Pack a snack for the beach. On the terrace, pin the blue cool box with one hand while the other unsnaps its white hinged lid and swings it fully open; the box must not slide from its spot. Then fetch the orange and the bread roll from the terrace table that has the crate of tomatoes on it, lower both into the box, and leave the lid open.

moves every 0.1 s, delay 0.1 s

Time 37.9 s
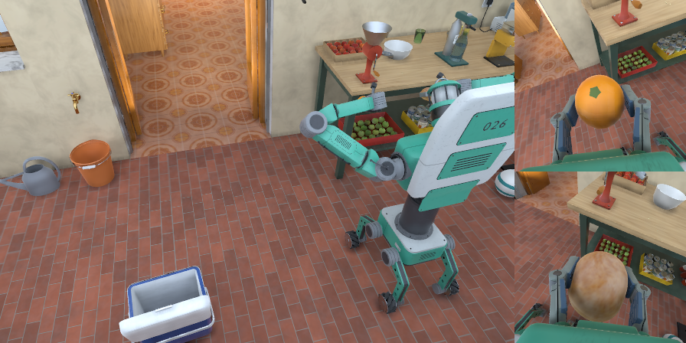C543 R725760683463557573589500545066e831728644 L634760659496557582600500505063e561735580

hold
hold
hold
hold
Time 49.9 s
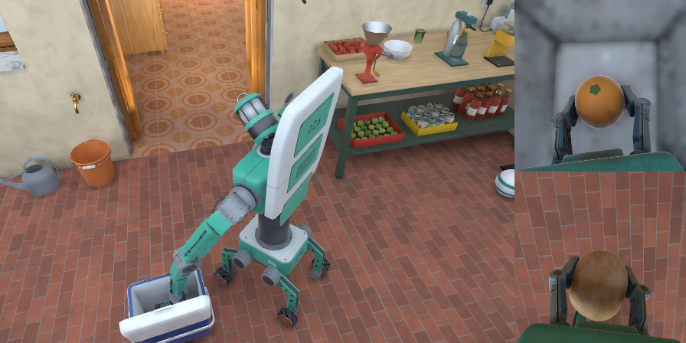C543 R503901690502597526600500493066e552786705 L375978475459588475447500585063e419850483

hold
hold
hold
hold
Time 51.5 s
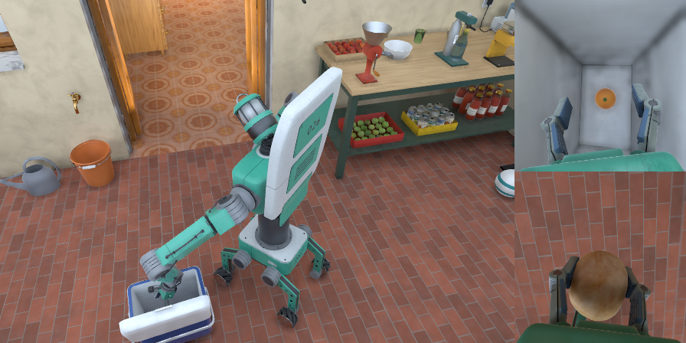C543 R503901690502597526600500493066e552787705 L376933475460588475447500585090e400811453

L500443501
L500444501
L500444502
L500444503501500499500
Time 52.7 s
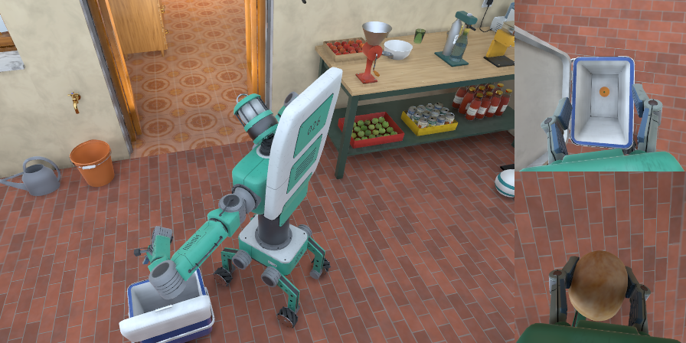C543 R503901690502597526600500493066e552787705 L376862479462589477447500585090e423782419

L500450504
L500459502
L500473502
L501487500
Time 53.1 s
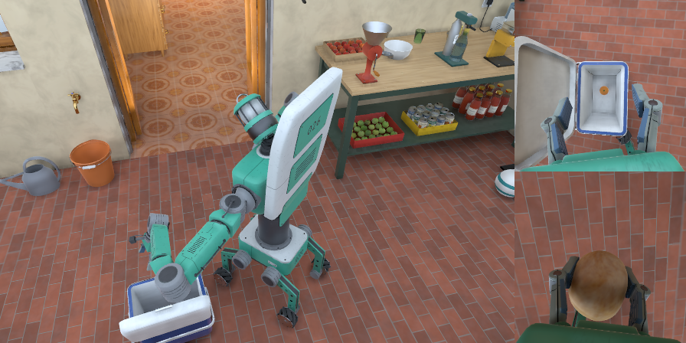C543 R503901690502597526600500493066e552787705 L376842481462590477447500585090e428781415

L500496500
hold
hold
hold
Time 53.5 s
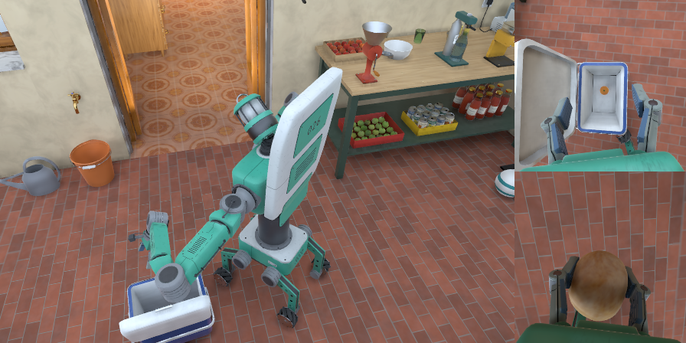C543 R503901690502597526600500493066e552787705 L376841481463590477447500585090e428781416

hold
B500500503
B500500508
B500500514
B500500519
B500500524
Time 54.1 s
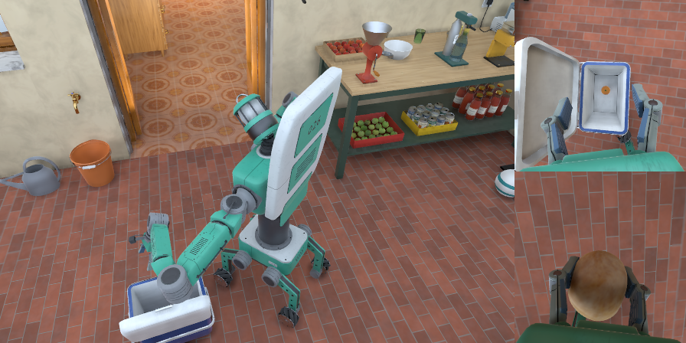C543 R500901690501597526600500496066e549787705 L377841477463590476445500584090e431781414

B500500530
B500500536
B500500541
B500500546
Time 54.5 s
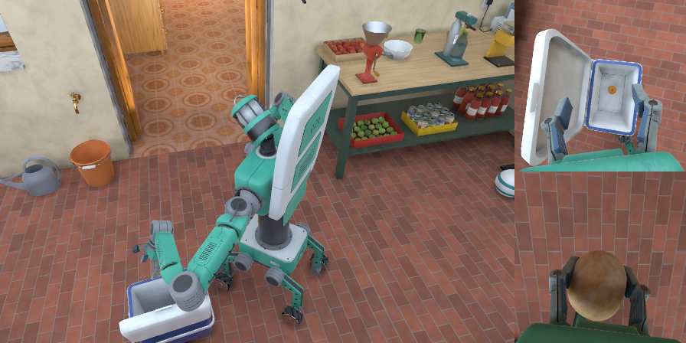C543 R485901687498597526600500506066e530787708 L386841463466590472437500578090e448781404

B500500551
B500500556
B500500560
B500500564
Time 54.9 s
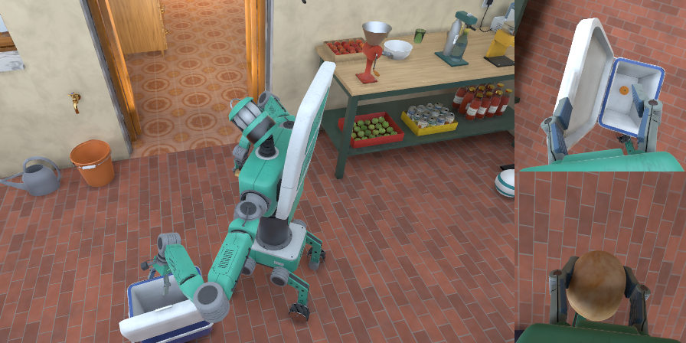C543 R467901681495597526598500519066e512787708 L399841446470590468427500568090e466781397

B500500567
B500500571
B501499574
B501499578
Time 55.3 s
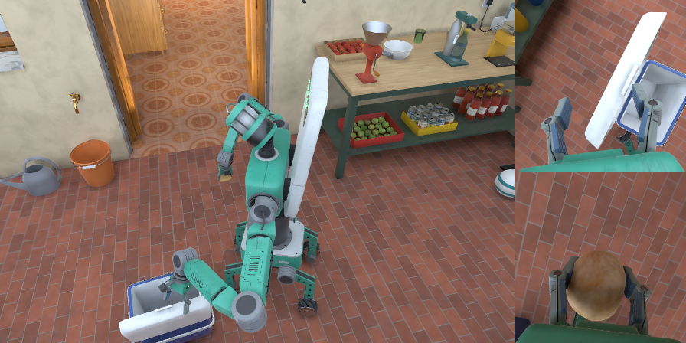C543 R442901668490597524592500538066e480787703 L422841424477590463415500552090e498781389

B500500580
B500501582
B500500583
B500500584
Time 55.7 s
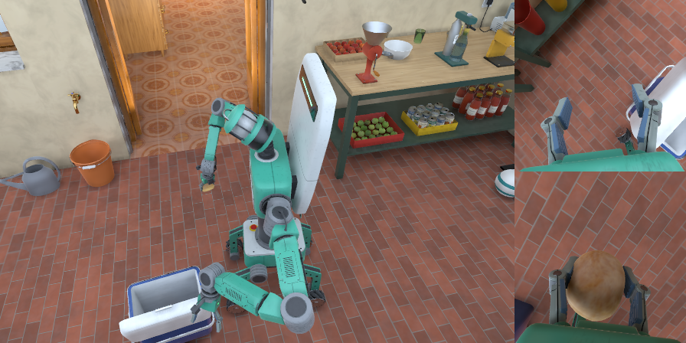C543 R413901644484597520579500562066e437787685 L460841403488590458404500528090e547781390

L501498501 B500500586
B500500587
B500500587
B500500586
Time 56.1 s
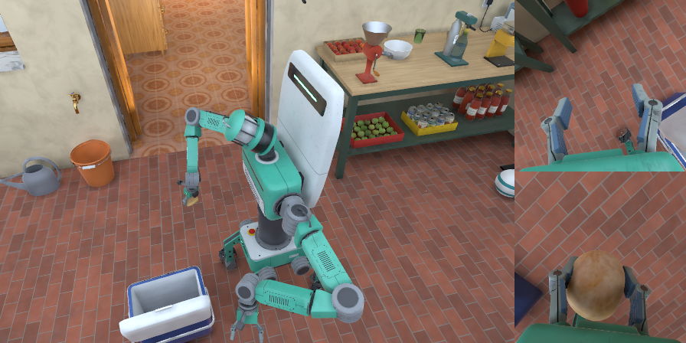C543 R395901618480597516563500578066e412787667 L494841393498590456400500505090e578781399

B500500586
B500500586
B500500584
B500500582
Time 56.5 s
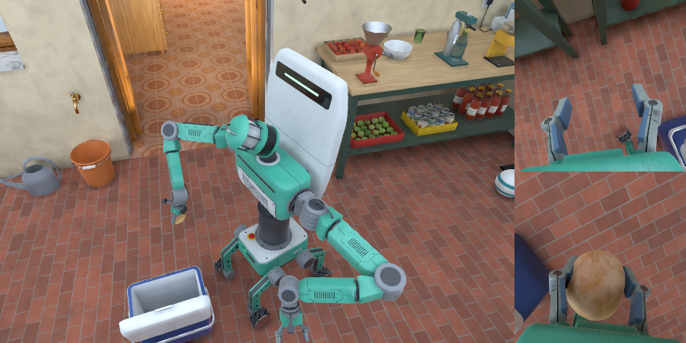C543 R382901579476597510538500593066e381787627 L541841393510590457403500477090e623781425

B500500581
B501499578
B501499575
B500500572
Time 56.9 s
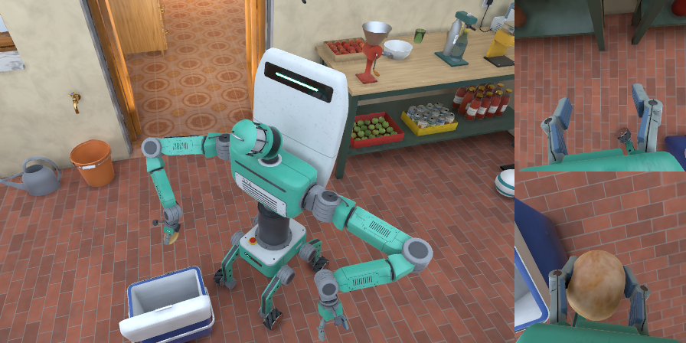C543 R378901546474597504515500599066e367787592 L577841403520590461411500454090e649781453

B500501568
B500500564
B500500561
B500500557
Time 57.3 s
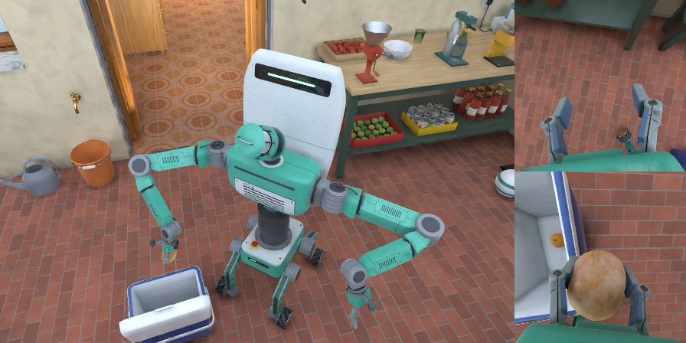C543 R382901521474597499497500600066e363787569 L603841415527590465421500439090e662781474

B500500552
B500500547
B500500542
B500500537
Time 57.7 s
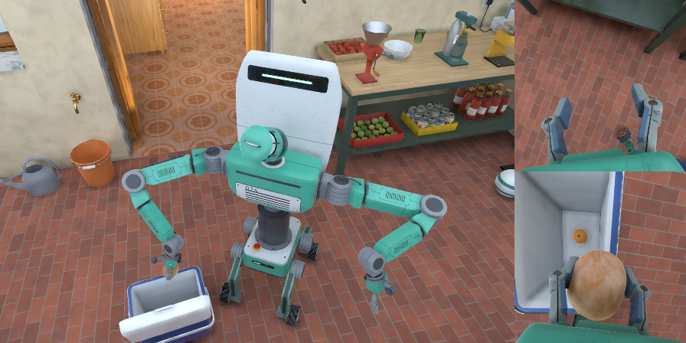C543 R389901498475597495479500598066e362787539 L625841432532590470433500426090e674781503

B500500532
B500500527
B500500521
B500500515
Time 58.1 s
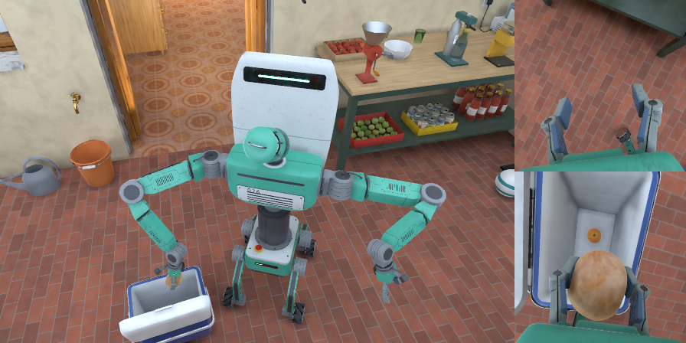C543 R394901487475597493471500596066e363787529 L635841442535590473439500421090e677781514

B500500509
hold
hold
hold
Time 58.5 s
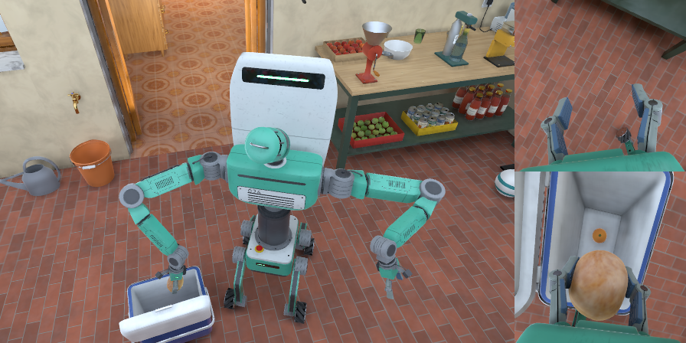C543 R396901483475597492468500595066e364787524 L638841445536590474442500419090e679781518

R504508502500500499500
R507519503501501497500
R509532504501501496500
R510540504501500496500
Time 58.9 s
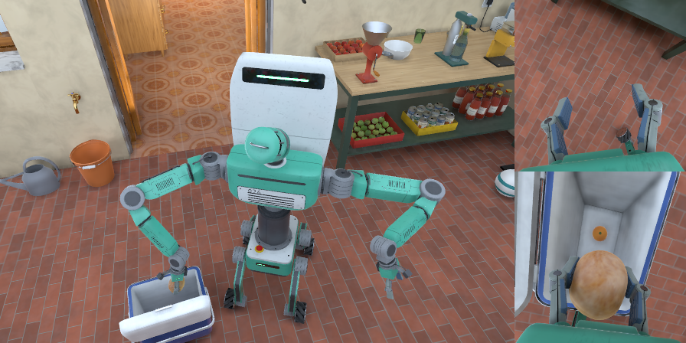C543 R398907484478597493469500595066e366791520 L638841445536590474441500419090e678781518

R507545504500500498500
R503546501
R501546501
R500546501
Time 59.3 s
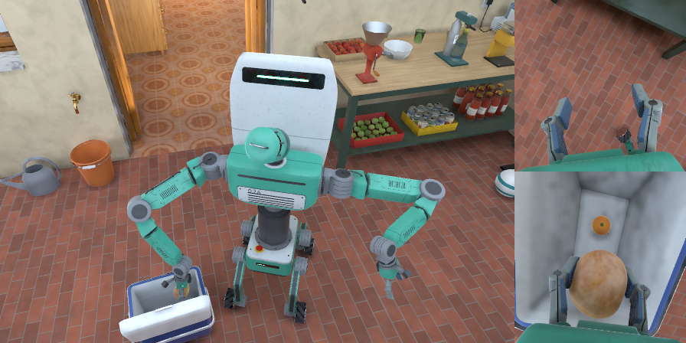C543 R400924485480598494470500595066e371802515 L638841445536590474441500419090e678781518

R500547501
R500547500
R500546500
R500546500
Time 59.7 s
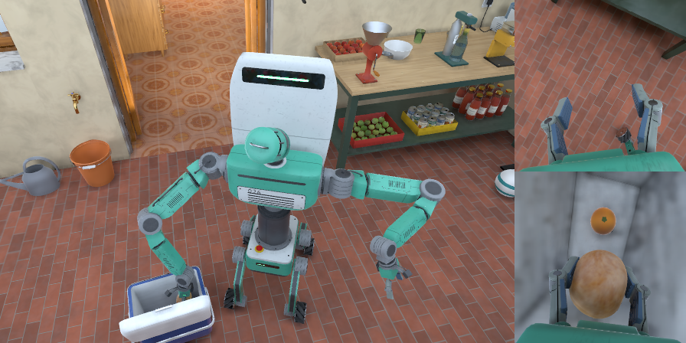C543 R400948485480598494470500595066e383821511 L638841445536590474441500419090e678781518

R500545500
R500543500
R500536501
R500528501
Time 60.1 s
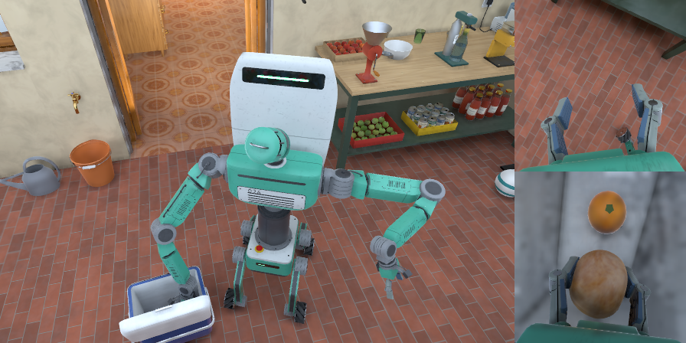C543 R400968485480598494470500595066e397836511 L638841445536590474441500419090e678781518

R499521500
R500517499
R500513500
R500508500
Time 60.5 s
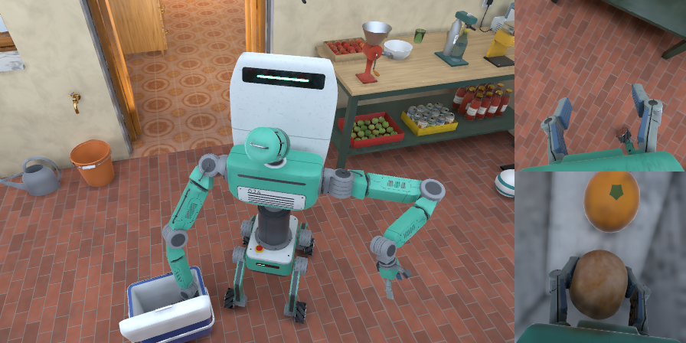C543 R400977485480598494469500595066e406844513 L638841445536590474441500419090e678781518

R500503500
R500500500
hold
R500499500
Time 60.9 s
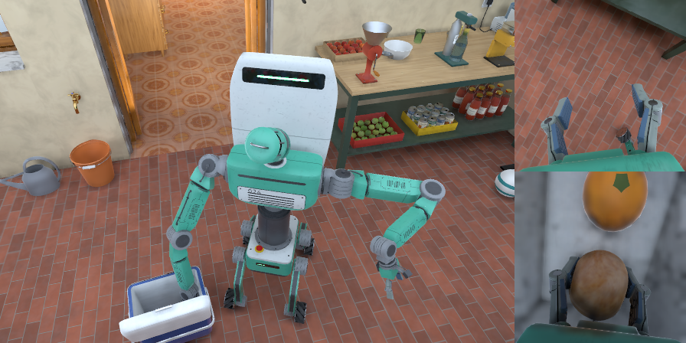C543 R400979485480598493469500595066e407845514 L638841445536590474441500419090e678781518

R500499500500500500536
hold
hold
hold
hold
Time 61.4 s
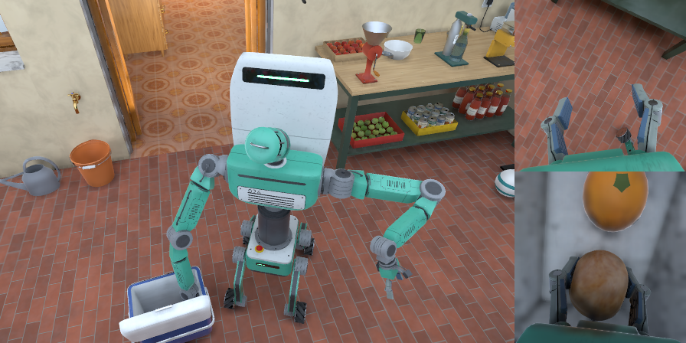C543 R400979485480598494469500595074e407845514 L638841445536590474441500419090e678781518

hold
R500497500
R500489501
R499479501
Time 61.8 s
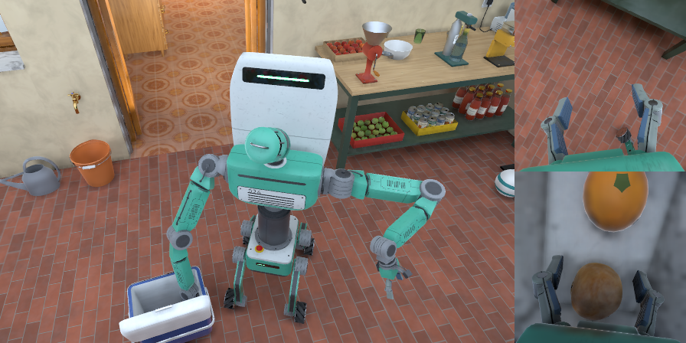C543 R400979485480598494469500595102e407845514 L638841445536590474441500419090e678781518

R499471501
R500465500
R500457500
R500450500
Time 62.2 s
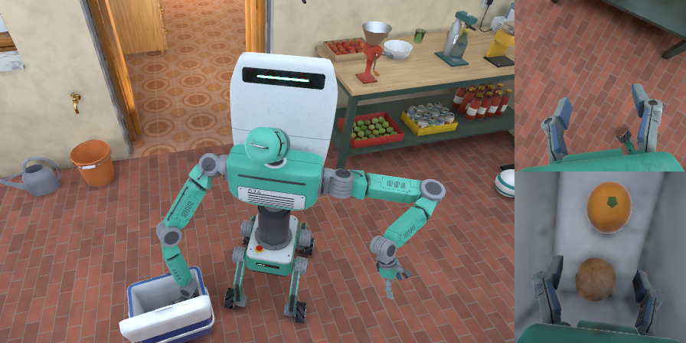C543 R400967485480598493469500595102e395834511 L638841445536590474441500419090e678781518

R500447500
R500447501e472458500
R500447501
R500446501
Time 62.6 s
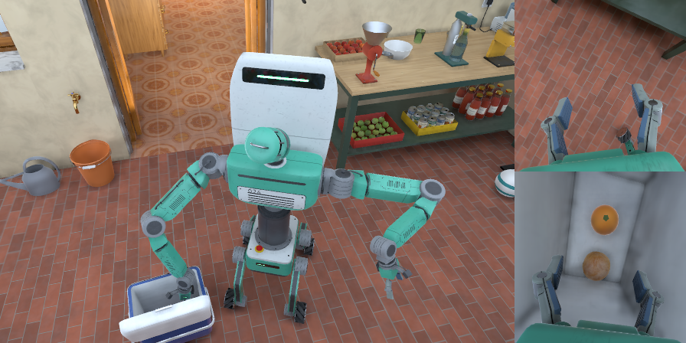C543 R400943485480598493469501595102e378812512 L638841445536590474441500419090e678781518

R500446501
R500447501501500501500
R502447501500500503500
R504447502499500505500
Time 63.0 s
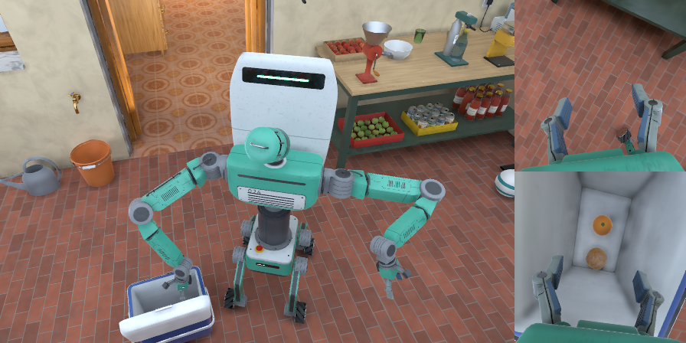C543 R400922485479598493469501595102e371800515 L638841445536590474441500419090e678781518

R505447503498500508500
R506448503498500510500
R506449503498501510500
R506451502498501509500
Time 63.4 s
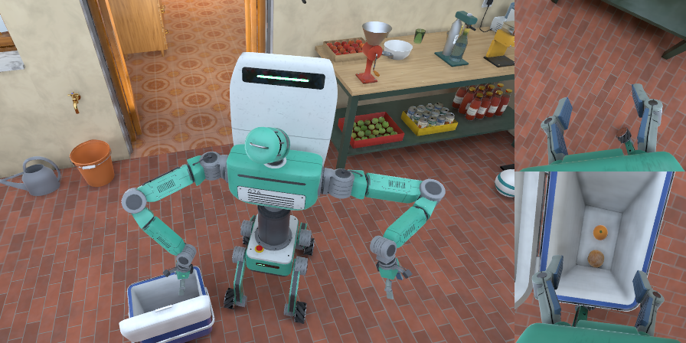C543 R403900486470595489469501595102e366788519 L638841445536590474442500419090e678781518

R505460502499500508500
R503472502499500506500
R501485502500500504500
hold
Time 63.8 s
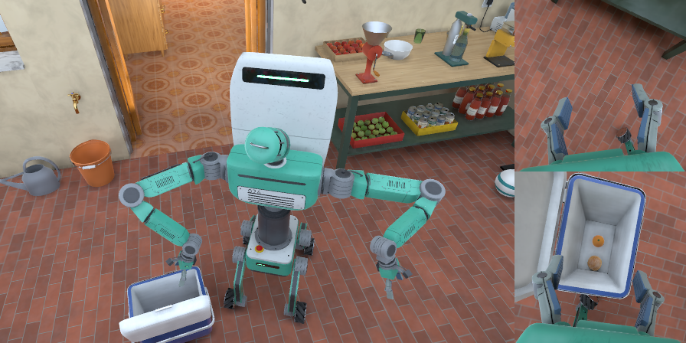C543 R405883487460590486469501595102e365781520 L638841445536590474441500419090e678781518

hold
hold
hold
hold
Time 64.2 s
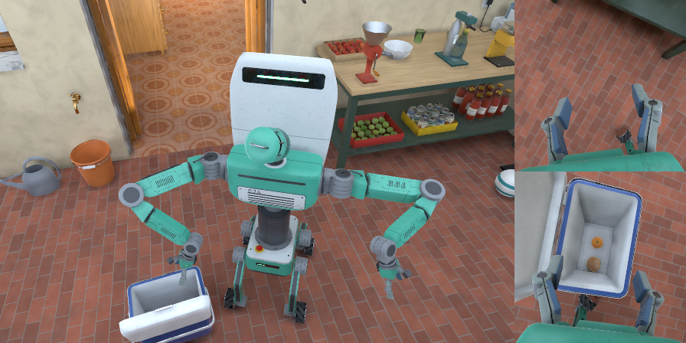C543 R405882487458590487469500595102e366781519 L638841445536590474441500419090e678781518

hold
hold
hold
hold
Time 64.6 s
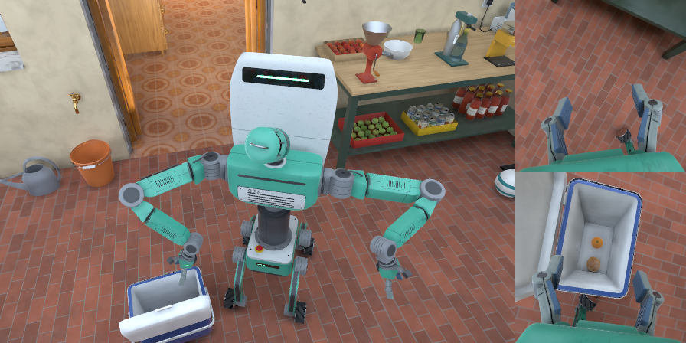C543 R405882487458590487469500595102e366781519 L638841445536590474441500419090e678781518

hold
hold
hold
hold
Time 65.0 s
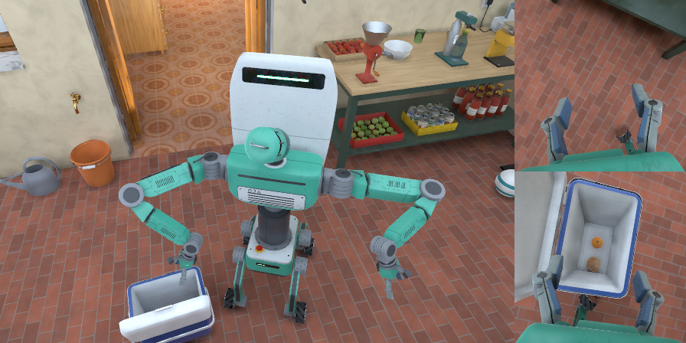C543 R405882487458590487469500595102e366781519 L638841445536590474441500419090e678781518

done
